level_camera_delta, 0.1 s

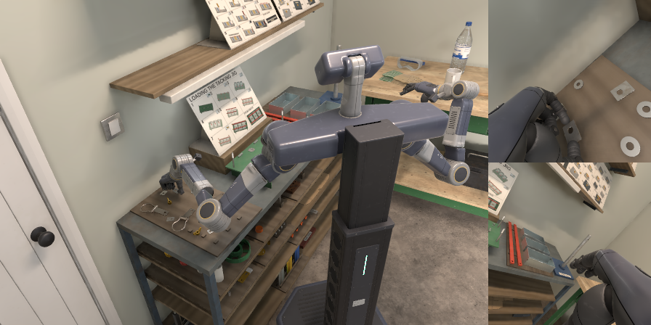R 644 727 1405, -21 88 43, -40 -48 78, 96, tips 15 -12 123, 21 106 124, 4 106 125, -13 107 122, -28 104 102. L -375 1007 1259, 0 100 0, 76 0 -65, 14, tips 17 -25 107, 18 -66 108, 6 -43 67, -10 -40 59, -21 -40 54. Base. Camera 1038, -4 57 82, 100 7 0

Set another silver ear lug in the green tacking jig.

R500500500500500500500 L504458501500503500486t500492496i501510496m500500497r500499498l500499498
